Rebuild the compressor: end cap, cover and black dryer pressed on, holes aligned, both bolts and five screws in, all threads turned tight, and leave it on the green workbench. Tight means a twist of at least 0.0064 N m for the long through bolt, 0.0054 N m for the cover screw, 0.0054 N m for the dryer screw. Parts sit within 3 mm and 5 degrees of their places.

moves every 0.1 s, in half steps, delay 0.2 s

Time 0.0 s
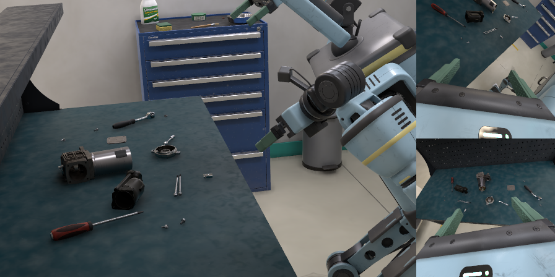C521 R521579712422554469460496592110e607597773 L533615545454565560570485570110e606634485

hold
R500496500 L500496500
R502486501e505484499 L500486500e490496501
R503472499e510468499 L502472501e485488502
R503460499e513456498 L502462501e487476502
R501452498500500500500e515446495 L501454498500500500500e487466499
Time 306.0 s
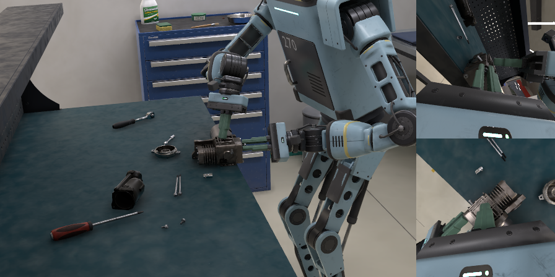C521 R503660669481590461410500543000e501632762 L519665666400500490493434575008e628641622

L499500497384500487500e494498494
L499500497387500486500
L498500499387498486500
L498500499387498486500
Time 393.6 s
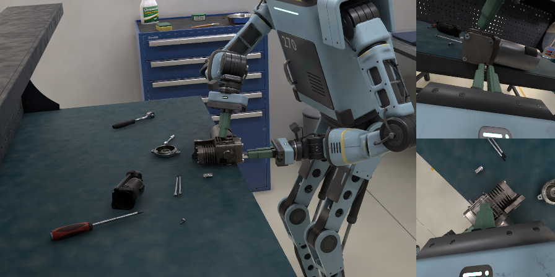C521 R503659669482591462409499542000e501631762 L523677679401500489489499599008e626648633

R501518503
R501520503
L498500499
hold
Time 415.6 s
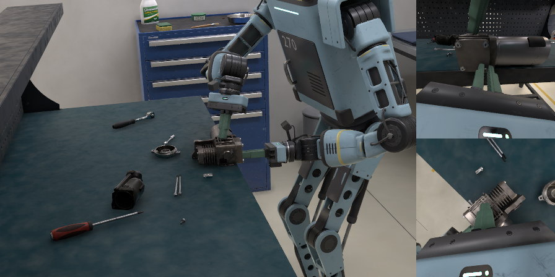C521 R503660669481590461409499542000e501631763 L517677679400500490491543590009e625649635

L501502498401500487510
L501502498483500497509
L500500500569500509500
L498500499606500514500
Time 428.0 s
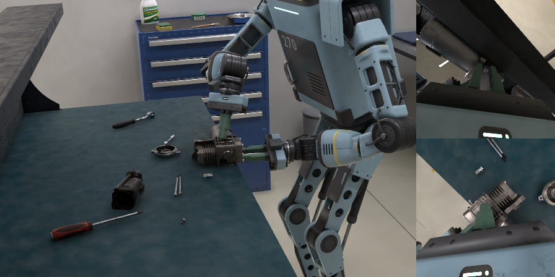C521 R503660669481590461409499542000e501631763 L518677678401500490509546412018e621649631

L500502500491500499482
L500502500450502494500
L498502499409502488500
L498502499392500486500
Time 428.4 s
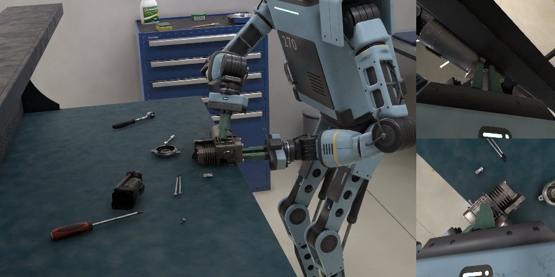C521 R503660669481590461409499542000e501631763 L518677678400500490509531405009e621648631

L498502499387500486500
L498502499385500485500
L499502497387500486500e500500500
L499502497387500486500
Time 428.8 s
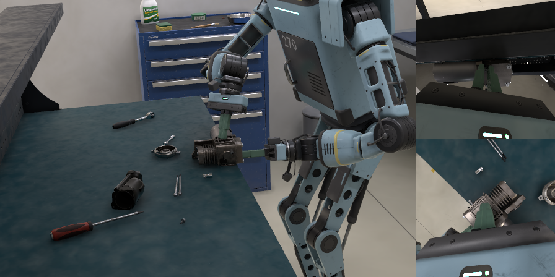C521 R503660669481590461409499542000e501631763 L517677679400500491508449414009e622649632

L499502497384500487500
L499502497386498488500
L499500497387498486500e502502501
L499500497387500486500
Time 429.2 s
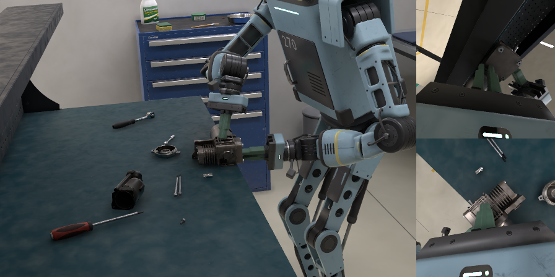C521 R503660669481590461409499542000e501631763 L517677679400500491502404473009e622649632

L499500497386500488500
L499500497386500488500
R501522503 L499500497386500488500
L499500497386500488500
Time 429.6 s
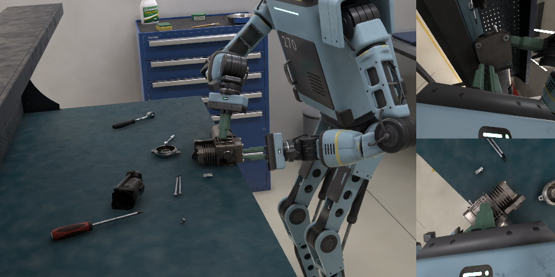C521 R503660669481590461409499542000e501631763 L517677679400500490494417556009e623649633

L499500497384500487500e502498501
L499500497385500485500
L501500498387500486500
L501500498386500488500
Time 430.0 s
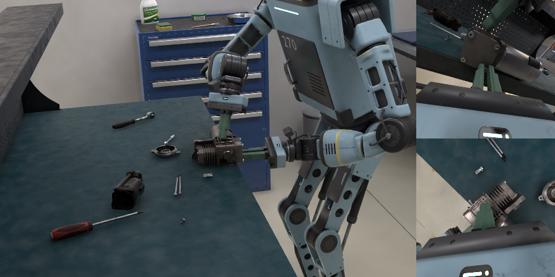C521 R503660669481590461409499542000e501631763 L517677679400500490490491599009e624649634

R501524503 L500500500386502488500
L500500500387502486500e503500499
L500500500402500488510
L500500500482500499509
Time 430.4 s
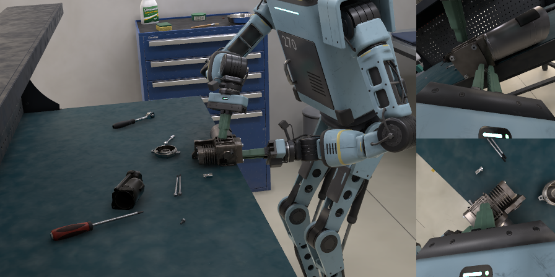C521 R503660669481590461409499542000e501631763 L517677678400500490493570571009e625649635

L500500500568500508500
L498500499607500512500
L498502499614500512500
L499502497614500512500e491498488
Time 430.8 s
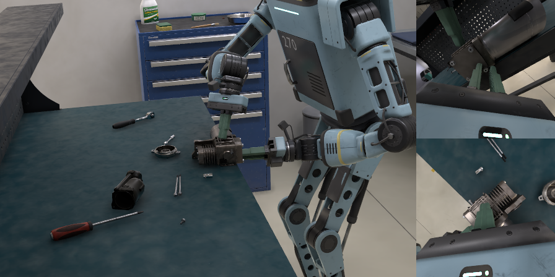C521 R503660669481590461409499542000e501631763 L518677679400500490493566575018e625650635

L498500499615500515500
L498500499615500515500
R501522503 L498500499613500514500
L498500499614500512500
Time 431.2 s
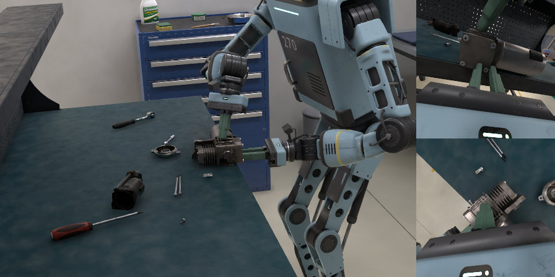C521 R503660669481590461409499542000e501631763 L517677679400500491491473596018e624649634

L500502500614500512500e494498494
L500502500613500514500
L498500499615500515500
L498500499616500513500
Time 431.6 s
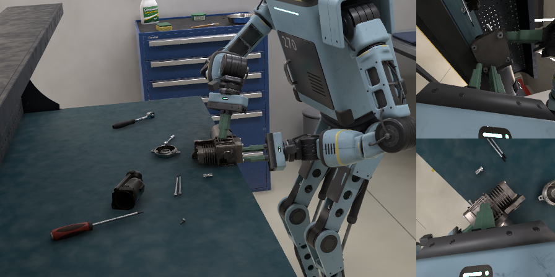C521 R503660669481590461409499542000e501631763 L518677679400500491496409542018e623649633

L498502499614500512500
L498502499614500512500e494498494
L500500500614500512500
L501500498614500512500
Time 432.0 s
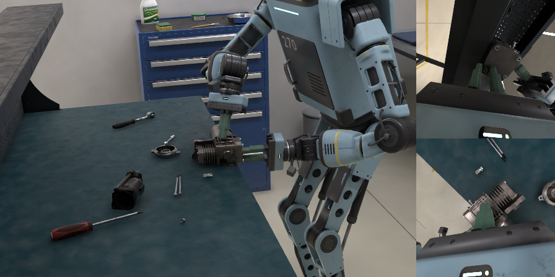C521 R503660669481590461409499542000e501631763 L517677679400500491503406467018e623649633

L501502498614500512500
L498502499613500514500e493500496
L498500499615500515500
L498500499616500513500
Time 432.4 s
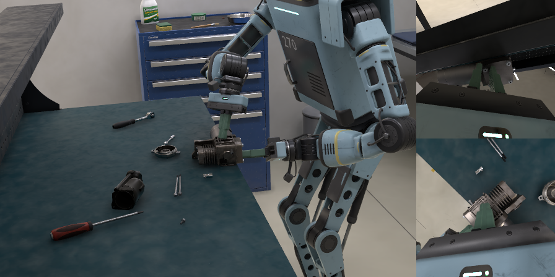C521 R503660669481590461409499542000e501631763 L518677679400500491509475404018e621649631

L498500499605500511500
L498502499566500507500
hold
hold
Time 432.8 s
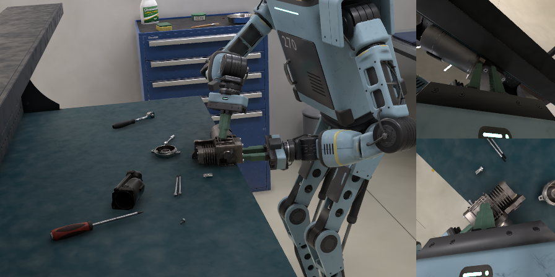C521 R503660669481590461409499542000e501631763 L517677678400500491509542410018e621649631

L500500500500500500500
hold
L498500499491500499482
L499500497452498495500e497500498
L499500497410498491500
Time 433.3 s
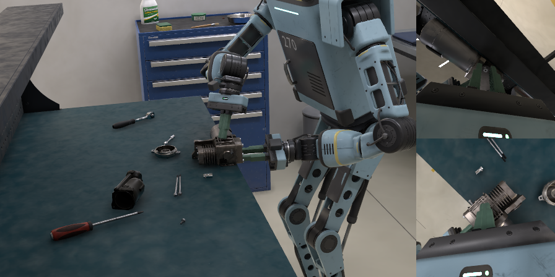C521 R503660669481590461409499542000e501631763 L518677679400500491508544411015e621649631

L501500498392500486500
L501500498387500486500
L501500498387500486500
L501500498387498486500
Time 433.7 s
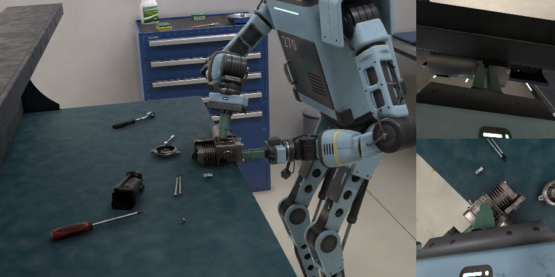C521 R503660669481590461409500542000e501631763 L517677679400500491509470405008e622649632

L501500498386498488500e499500502
L501500498384500487500
L501500498385500485500
L501500498386498488500
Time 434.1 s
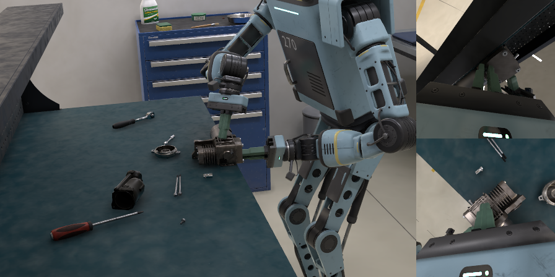C521 R503660669481590461409499542000e501631763 L517677679400500491503407463008e622649632

R501524503 L501500498386500488500
L501500498387500486500
L501500498387500486500e501500498
L501500498386500488500
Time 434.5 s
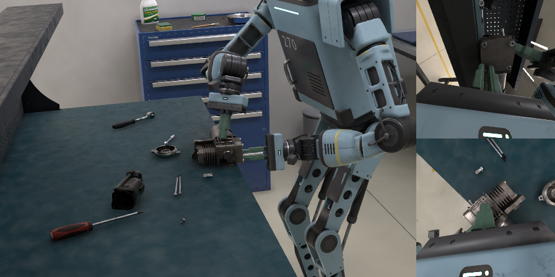C521 R503660669481590461409499542000e501631763 L517677679400500490495412546008e623649634

L501500498386500488500
L501500498387500486500
R501522503 L501498498387500486500
L501498498385500485500
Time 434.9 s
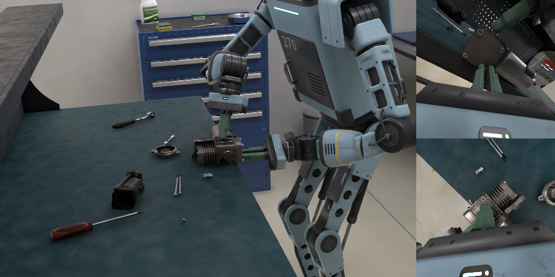C521 R503660669481590461409499542000e501631763 L517677679401500490490468594008e623649634

L501498498385500485500e504500500
L501500498387500486500
L501500498386502488500
L501500498402500488510
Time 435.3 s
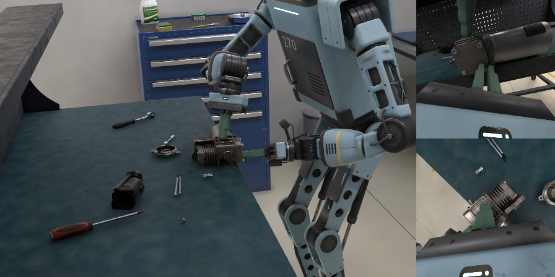C521 R503660669481590461409500542000e501631763 L517677678401500490492561579008e625650635

L501500498483500497509
L501500498568500508500
L500500500607500512500
L499500502615500515500e491498492
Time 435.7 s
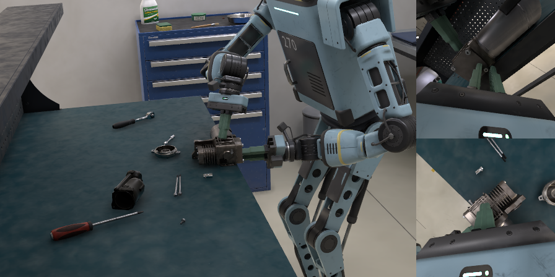C521 R503660669481590461409499542000e501631763 L518677678401500490493573568017e626650636

L500502500615500515500
L498502499613500514500
L498502499613500514500
L498500499615500515500
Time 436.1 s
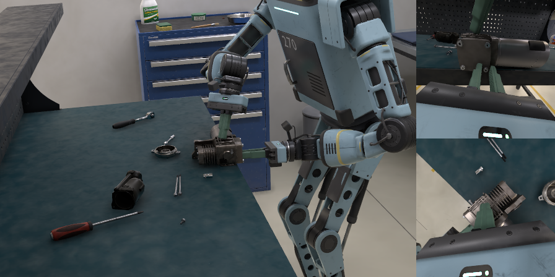C521 R503660669481590461409499542000e501631763 L518677678401500490490495599017e624649634

L499500497615500515500e493498491
L499500497613500514500
L498502499613500514500
L500502500616502513500
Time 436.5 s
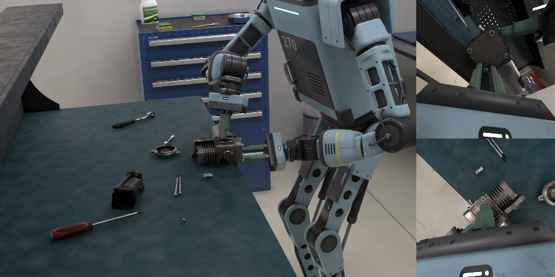C521 R503660669481590461409499542000e501631763 L518677678401500490494420560017e623649633

L500500500615502515500
L498500499613500514500e492500493
L497500501614500512500
L498500499614500512500
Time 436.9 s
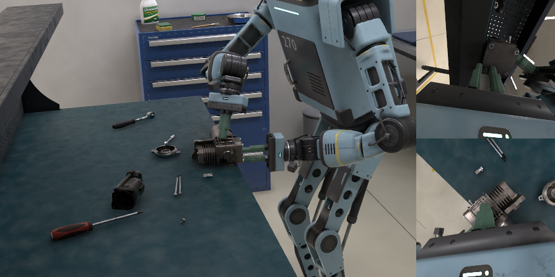C521 R503660669481590461409499542000e501631763 L518677678400500490503403477017e622649632

L500502500613500514500
L500502500615500515500
L500500500615500515500e494498494
L499500497613500514500
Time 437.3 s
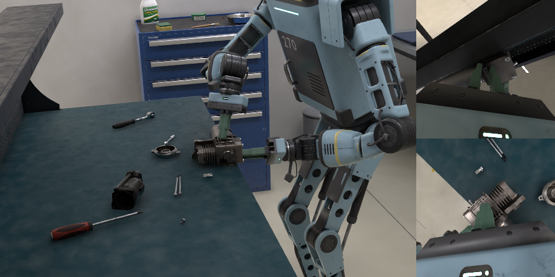C521 R503660669481590461409499542000e501631763 L518677678401500490508445417017e622649632

L498502499613500514500
L498502499607500512500
L498500499568500508500
hold
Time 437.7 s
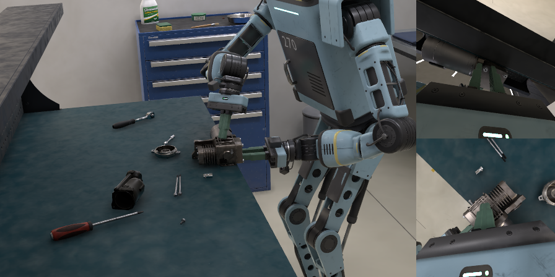C521 R503660669481590461409499542000e501631763 L518677679401500490510537408017e621649632

hold
hold
L498502499452502495482
L498502499402502488500e497496493
